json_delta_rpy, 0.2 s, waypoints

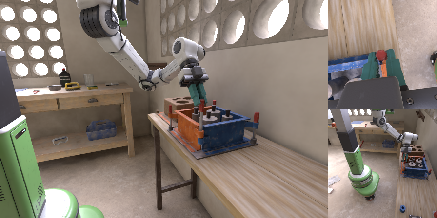R 619 -264 202, -1 -58 -82, -100 1 0, 17. Base. Camera 304 -742 335, 34 90 -27, 93 -36 -3

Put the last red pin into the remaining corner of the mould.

{"arm": {"position": {"x": 0.2, "y": 0.0, "z": -17.3}, "grip": 0.00}}
